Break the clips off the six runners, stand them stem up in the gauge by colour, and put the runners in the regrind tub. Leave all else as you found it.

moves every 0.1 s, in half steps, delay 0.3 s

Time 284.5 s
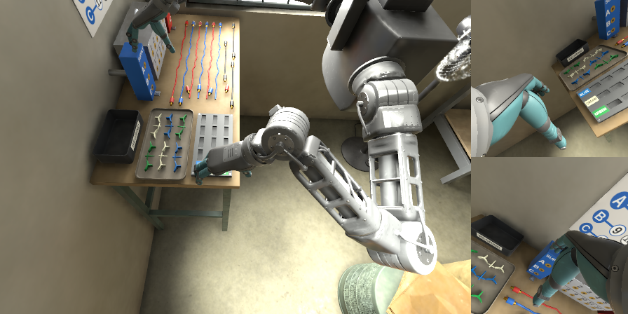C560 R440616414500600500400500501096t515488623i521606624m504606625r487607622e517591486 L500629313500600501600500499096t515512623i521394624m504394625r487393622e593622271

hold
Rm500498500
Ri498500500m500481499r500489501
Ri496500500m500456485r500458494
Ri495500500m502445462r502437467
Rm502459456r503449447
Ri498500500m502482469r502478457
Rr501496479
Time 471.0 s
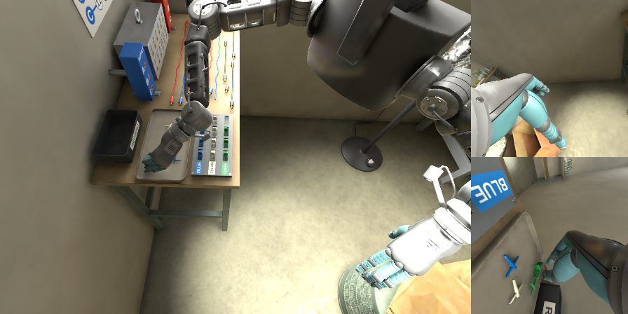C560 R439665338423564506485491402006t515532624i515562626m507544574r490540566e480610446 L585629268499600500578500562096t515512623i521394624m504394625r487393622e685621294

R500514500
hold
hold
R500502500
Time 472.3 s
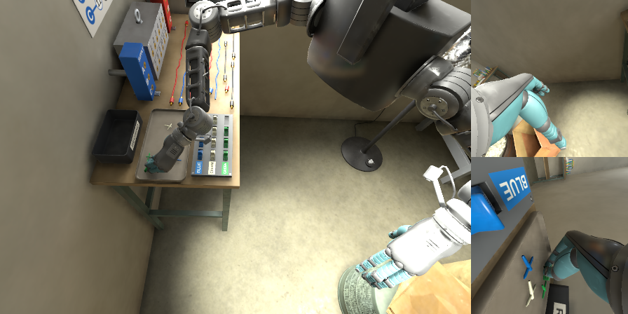C560 R439671339423564506485491402000t515538625i517553626m507544574r490540566e480612445 L585629268499600500578500562096t515512623i521394624m504394625r487393622e685621294

R500500500t501506498i501495498
Rt501505499i501496499m500500497r500500497
Rm500500497r500501498
R498494500500500494500r500501498
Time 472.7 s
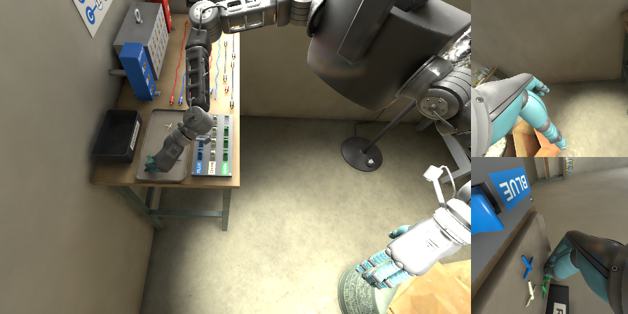C560 R439671339423564506485491402000t515539624i517552626m507544572r490540564e480612445 L585629268499600500578500562096t515512623i521394624m504394625r487393622e685621294

R498488500498500488500
R496484502498500480500
R494484502498500474500
R492484502498500468500
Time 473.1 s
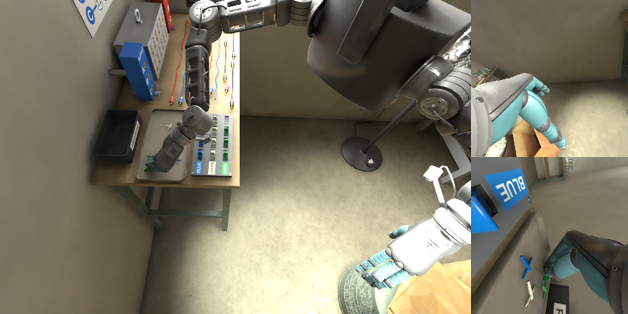C560 R439670338426567506485492402000t515539625i517552626m507544569r490541561e480611446 L585629268499600500578500562096t515512623i521394624m504394625r487393622e685621294

R492490500498500466500
R490492500496500464500
R490494500496500462500
R490492502496500462500
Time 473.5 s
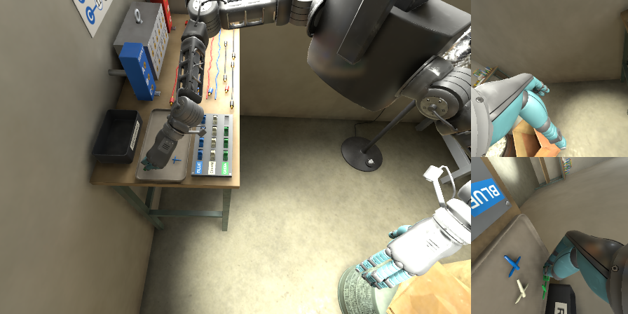C560 R439668339439579505483494402000t515539625i517552626m507544569r490541561e479608447 L585629268499600500578500562096t515512623i521394624m504394625r487393622e685621294

R490492500496500462500
R490494500496500462500
R490494500498500462500
R490496502498500462500e502502482
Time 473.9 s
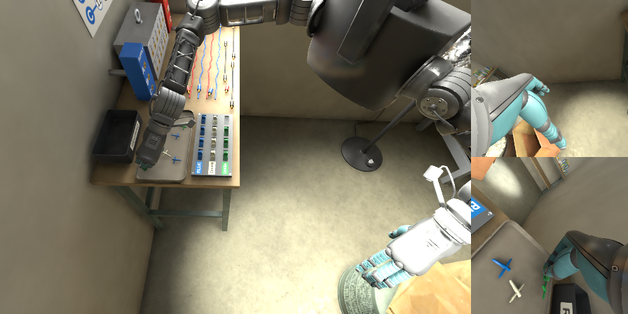C560 R437667339464593503482496402000t515539625i517552626m507544569r490541561e479604447 L585629268499600500578500562096t515512623i521394624m504394625r487393622e685621294

R490496502496500462500
R490496500496500462500
R490498500496500462500
R490498500498500464500
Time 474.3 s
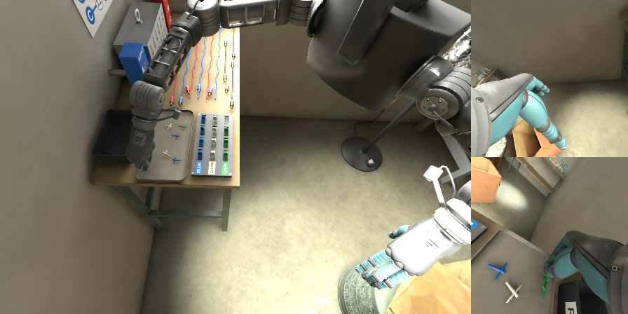C560 R436666339487599502481499402000t515539625i517552626m507544569r490541561e479605444 L585629268499600500578500562096t515512623i521394624m504394625r487393622e685621294

R492498502498500468500t501505498m500500499r500500499
R494502500498500476500
R496508500498500484500
R498512500
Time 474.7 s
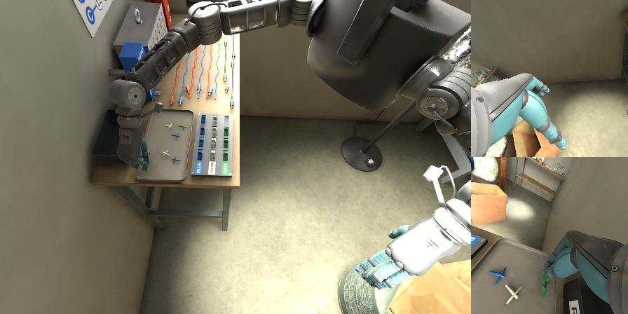C560 R435666339513599500481502402000t515539625i517552626m507544569r490541561e481608438 L585629268499600500578500562096t515512623i521394624m504394625r487393622e685621294

R498512500500500498500
R500512500
R498510500
R498510498t501506498
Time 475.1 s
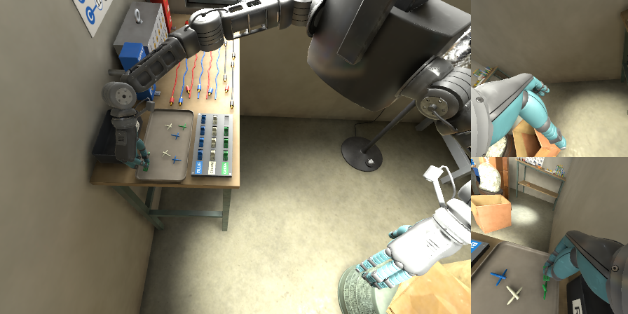C560 R435667339523597499482503402000t515539624i517552626m507544568r490541560e482610432 L585629268499600500578500562096t515512623i521394624m504394625r487393622e685621294

R498504496t501507498i500495498
R500488498i500494498m500500499r500501499
R504468502t502510497m500500498r500501498
R518454516500500498500t502508498m500500497
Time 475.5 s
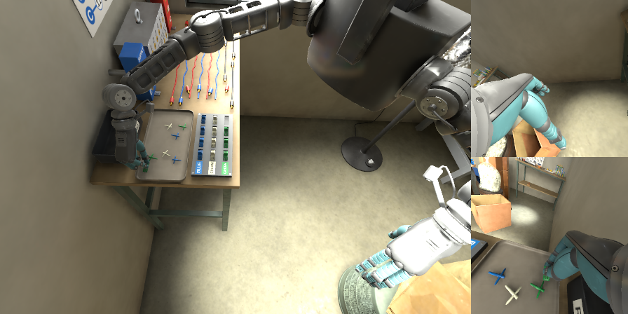C560 R435668339523597499482503402000t515538624i517551626m507544568r490541560e483611431 L585629268499600500578500562096t515512623i521394624m504394625r487393622e685621294

R536452532t502504499i501496499m500500499e481476578
R559470553498500496500t501504499i501495498r500500501e481484606
R577488565498500492500t501505498i501494498m500500501e489490616
R585500569498500490500t501507498i501493498
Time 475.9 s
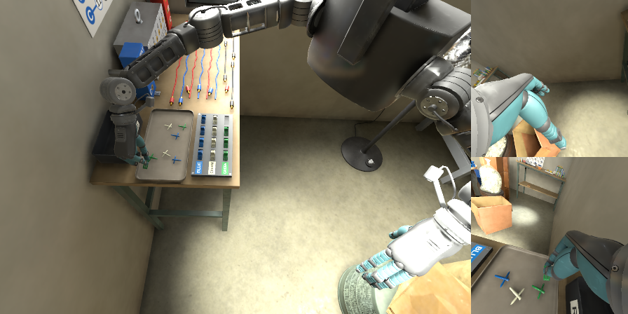C560 R437662340524597499482503402000t515539624i516553626m507544565r490542558e482609434 L585629268499600500578500562096t515512623i521394624m504394625r487393622e685621294

R585498569498498492500r500500499
R583498569498498492500t501508497i501491497m500500498
R583498569500500492500t502509497m500501498r500501498
R583500569500500492500m500501498r499501498e519488584
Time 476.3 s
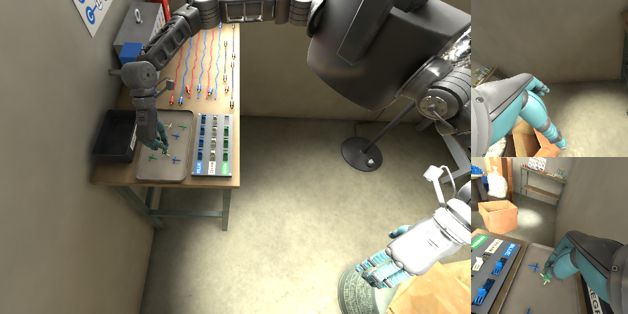C560 R455659355528596497482503402000t515539624i517552626m507544566r490542559e479606462 L585629268499600500578500562096t515512623i521394624m504394625r487393622e684621294

R583498569498498492500m500501498
R583498569498498490500
R583498569498500490500
R581500569500500492500
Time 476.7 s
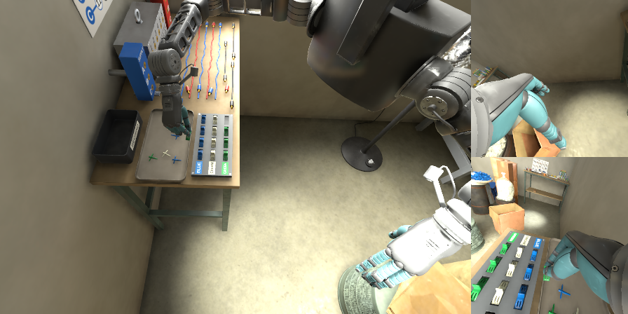C560 R472658369532595497482502402000t515539624i516552626m507545564r489543557e484604480 L585629268499600500578500562096t515512623i521394624m504394625r487393622e684621294

R579500567500500492500
R573500561500498492500
R563500551498498494500
R542506535
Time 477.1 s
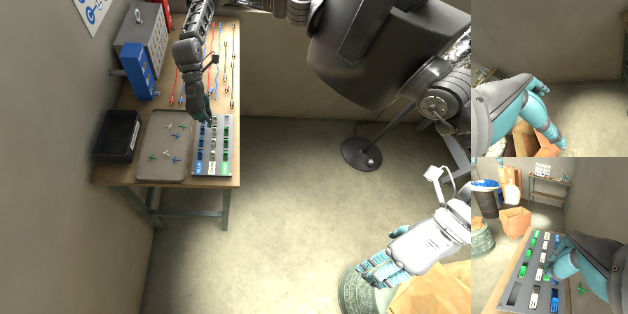C560 R487658381537593496482502402000t515539624i516552626m507545563r489543556e489603493 L585629268499600500578500562096t515512623i521394624m504394625r487393622e684621294

R522512518500500498500t501507498i501494498
R508512506t501504499i501496499m500499502r501499501
R502506502500500498500m500499503r501499502
R500502500m500499504r500499503
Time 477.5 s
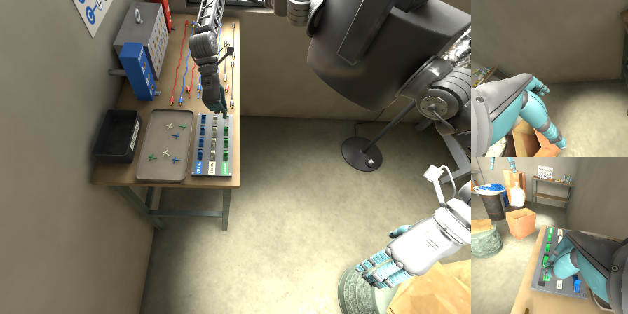C560 R498659390539592495483502402000t515539624i516552626m507545563r489543556e496601504 L585629268499600500578500562096t515512623i521394624m504394625r487393622e684621294

hold
hold
R500500500
hold
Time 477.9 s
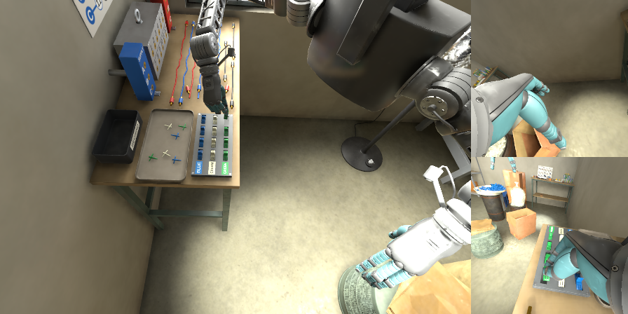C560 R499660391540591495483502402000t515539624i517552626m507544567r490542559e497601505 L585629268499600500578500562096t515512623i521394624m504394625r487393622e684621294

hold
R500512500496500500500
R500522498492502502500
R504526498492502502500
R506524498494500502500
R504520500
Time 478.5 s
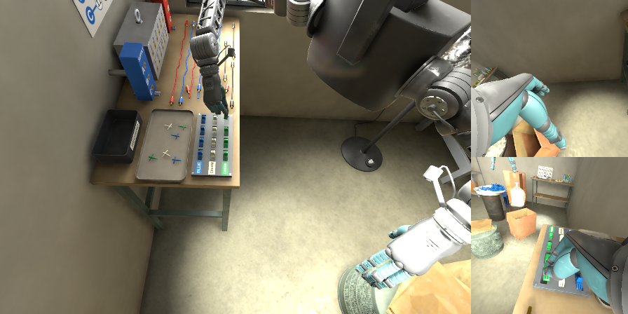C560 R499660391540591494483501401000t515539624i517552626m507544567r489542559e497601505 L585629268499600500578500562096t515512623i521394624m504394625r487393622e684621294

R502512500
R504506500
R506504500500500498500
R502506500500500488500
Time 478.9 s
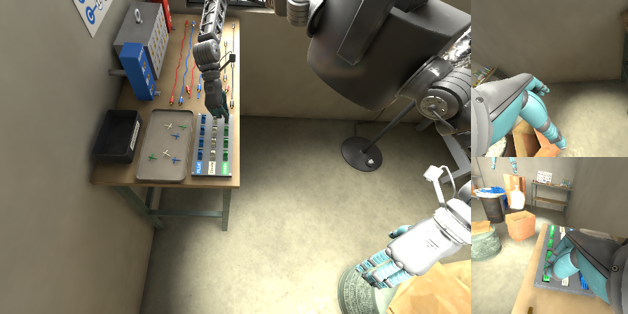C560 R500665390539591490483497402000t515539624i517552626m507544567r489542559e498602505 L585629268499600500578500562096t515512623i521394624m504394625r487393622e684621294

R494508500500500480500
R494506500500500484500
hold
hold
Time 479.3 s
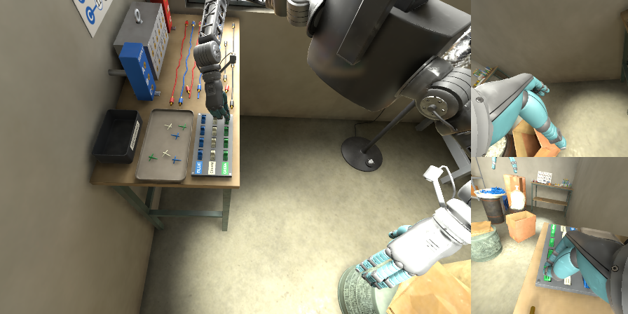C560 R500667390544589490482498402000t515539624i517552626m507544567r489542559e497603504 L585629268499600500578500562096t515512623i521394624m504394625r487393622e684621294

R500502500
Rt501504499i500497499m500500501r500500501
Rt500501500i500499500r500500501
Rt500499500i500501500m500500499r500500499
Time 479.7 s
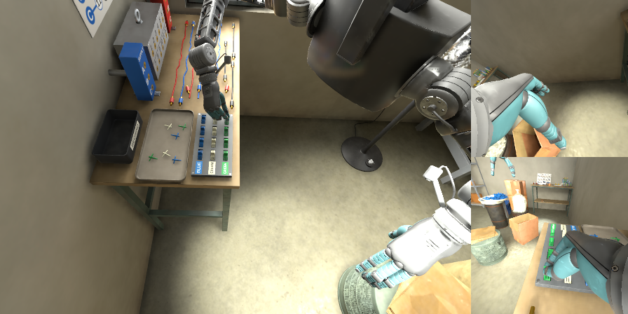C560 R500667390548587490482499402000t515539624i517552626m507544567r489542559e497603504 L585629268499600500578500562096t515512623i521394624m504394625r487393622e684621294

Rt500497500i500503500m500500499r500500499
Rt500494500i500505500
Rt500491500i499512500m500500503r500499503
Rt500495500i499508500m500499505r500499505
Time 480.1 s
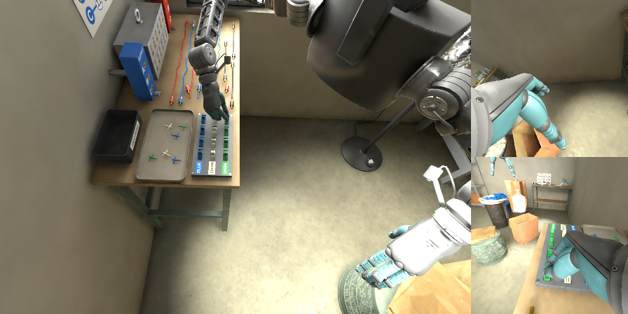C560 R500667390548587490482499402000t515538625i517553626m507544568r489542560e497603504 L585629268499600500578500562096t515512623i521394624m504394625r487393622e684621294

Rt500499500i499504500m500499505r500499505
R500496500m500499503r500499504
R500482500m500500502
R496464498500500502500m500500502
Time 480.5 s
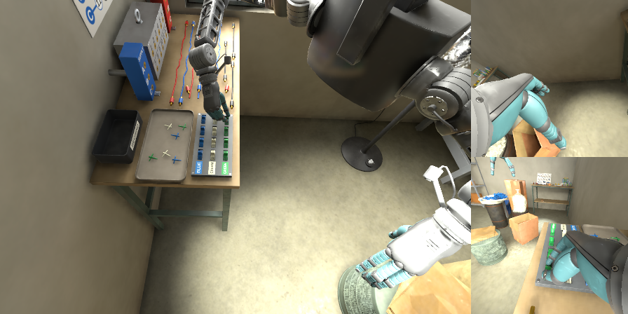C560 R500667390548587490482499402007t515531624i516562626m507544569r490541562e497603504 L585629268499600500578500562096t515512623i521394624m504394625r487393622e684621294

R476456490502500508500
R452460479502500514500
R428474469504500520500e474494468
R412488463506500526500
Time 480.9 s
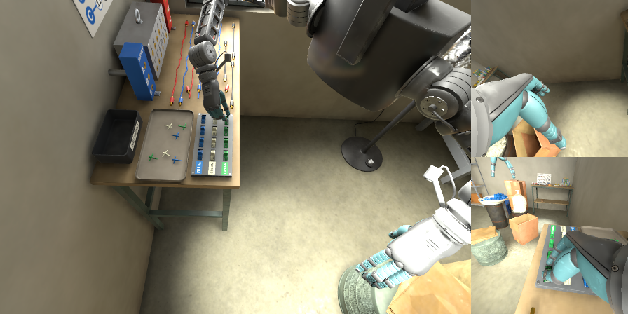C560 R500664390548587490482499402006t515532624i516562626m507543573r490540566e497603504 L585629268499600500578500562096t515512623i521394624m504394625r487393622e684621294

R405496459508500530500
R405500459508502530500
R405500459506502530500
R404500461506500530500
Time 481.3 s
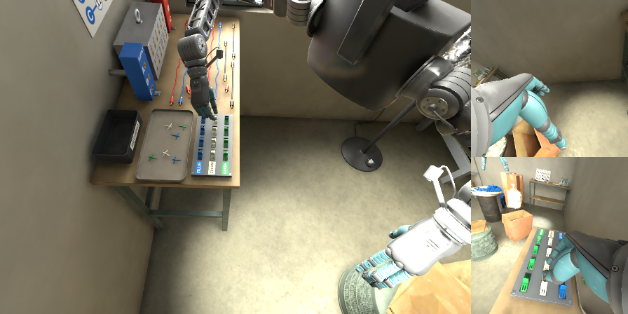C560 R486658385536593493482499402006t515532624i516562626m507543574r490540566e493602499 L585629268499600500578500562096t515512623i521394624m504394625r487393622e685620294

R414498465506500528500
R426500469504500524500e481496456
R452506479502500516500
R474512490502500510500
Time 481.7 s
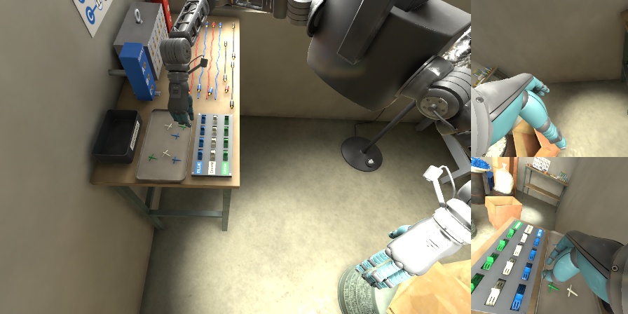C560 R466659377516599497482500402006t515532624i516562626m507543574r490540566e486603488 L585629268499600500578500562096t515512623i521394624m504394625r487393622e685621294

R490512496
hold
hold
R500500500
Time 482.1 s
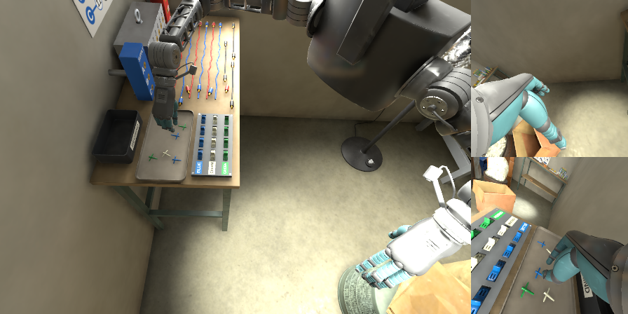C560 R454660372504600500482500402006t515532624i516562626m507543574r490540566e484603481 L585629268499600500578500562096t515512623i521394624m504394625r487393622e684621294

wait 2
Rt500499500i500502500
Rt500490502i499512502
Rt499474502i498528501
Rt500465500i500533499
Rt500466497i500530496
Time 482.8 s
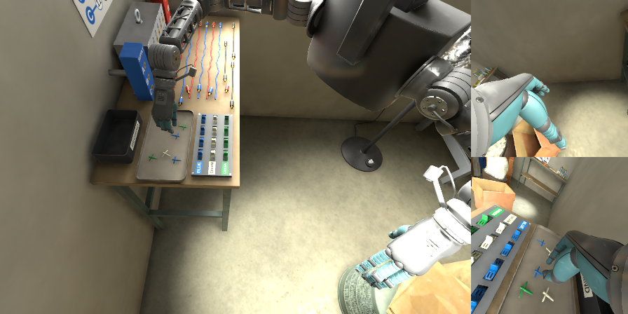C560 R454661372503600500482500402007t515531625i516563626m507543574r490540566e483603480 L585629268499600500578500562096t515512623i521394624m504394625r487393622e684621294

Ri501518496
hold
hold
hold
